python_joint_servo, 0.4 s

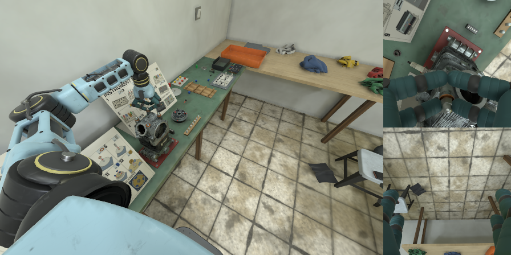R joints -13 91 31 128 90 -88 -51, 419 -340 1137, 34 0 -94, 0 100 0, 112, tips 19 -66 131, 19 66 131, -19 66 131, -19 -66 131. L joints 41 75 -35 91 79 -98 131, 446 474 1021, -1 0 -100, 52 -85 -1, 0, tips 19 7 108, 19 -7 108, -19 -13 109, -19 13 109. Torso joints 767. Base. Head 31 49. Camera 119 41 1465, 56 34 -75, 52 -85 0
right.servo_j([-0.230, 1.597, 0.542, 2.236, 1.568, -1.528, -0.890])
right.gripper.move(0.112)
right.move_thumb(0.019, -0.066, 0.131)
right.move_index(0.019, 0.066, 0.131)
right.move_middle(-0.019, 0.066, 0.131)
right.move_ring(-0.019, -0.066, 0.131)
left.servo_j([0.724, 1.315, -0.609, 1.593, 1.379, -1.710, 2.291])
left.gripper.move(0.000)
left.move_thumb(0.019, 0.007, 0.108)
left.move_index(0.019, -0.007, 0.108)
left.move_middle(-0.019, -0.013, 0.109)
left.move_ring(-0.019, 0.013, 0.109)
torso.move(0.767)
base.move(0.000, 0.000, 0.000)
head.move(0.548, 0.850)

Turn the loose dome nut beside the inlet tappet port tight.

left.servo_j([0.735, 1.302, -0.615, 1.591, 1.370, -1.717, 2.095])
left.move_thumb(0.019, -0.005, 0.096)
left.move_index(0.019, 0.011, 0.089)
left.move_middle(-0.019, 0.009, 0.087)
left.move_ring(-0.019, -0.009, 0.087)
